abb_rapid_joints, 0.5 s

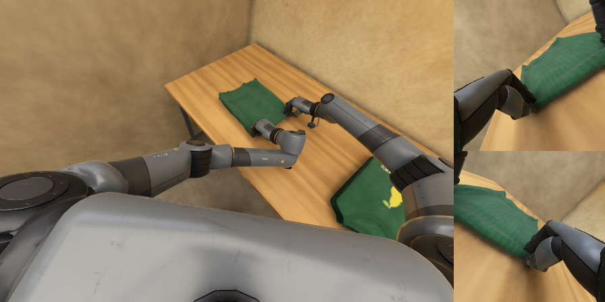R joints 43 49 -53 67 116 -26 -57, 699 -216 22, 27 26 -93, 66 65 37, 3, tips 16 35 124, 24 53 126, 6 55 125, -13 50 122. L joints 49 -8 -78 54 -2 -104 120, 554 -72 22, 25 26 -93, -67 -65 -36, 0, tips 15 -36 124, 24 -51 125, 6 -52 125, -13 -47 121. Torso joints 686. Base. Head 9 62. Camera 112 10 621, 46 7 -88, 16 -99 0
T_ROB_R: MoveAbsJ [43.5,49.2,-53.2,67.3,116.1,-26.2,-56.9], vmax, fine, tool0;
T_ROB_R: g_MoveTo 3.0;
T_ROB_R: Set_thumb [15.6,34.6,123.8];
T_ROB_R: Set_index [24.0,53.1,125.7];
T_ROB_R: Set_middle [5.6,55.0,125.1];
T_ROB_R: Set_ring [-12.8,49.6,121.7];
T_ROB_L: MoveAbsJ [48.6,-7.6,-78.3,54.4,-2.5,-104.2,120.2], vmax, fine, tool0;
T_ROB_L: g_MoveTo 0.0;
T_ROB_L: Set_thumb [15.0,-35.7,124.1];
T_ROB_L: Set_index [23.8,-50.7,125.0];
T_ROB_L: Set_middle [5.6,-51.5,124.7];
T_ROB_L: Set_ring [-12.6,-47.3,120.6];
Set_torso [685.6];
Set_base [0.0,0.0,0.0];
Set_head [8.9,62.0];

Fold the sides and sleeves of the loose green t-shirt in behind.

T_ROB_R: MoveAbsJ [44.8,51.9,-55.3,70.6,115.1,-25.7,-52.4], vmax, fine, tool0;
T_ROB_R: g_MoveTo 0.0;
T_ROB_R: Set_thumb [22.6,76.8,101.8];
T_ROB_R: Set_index [22.0,25.0,111.7];
T_ROB_R: Set_middle [5.6,41.9,118.3];
T_ROB_R: Set_ring [-12.8,47.6,120.9];
T_ROB_L: MoveAbsJ [50.8,-5.6,-79.0,58.5,0.7,-106.8,120.2], vmax, fine, tool0;
T_ROB_L: Set_thumb [22.4,-77.7,101.4];
T_ROB_L: Set_index [21.8,-24.9,111.4];
T_ROB_L: Set_middle [5.6,-39.1,117.7];
T_ROB_L: Set_ring [-12.1,-47.3,120.6];
Set_torso [684.7];
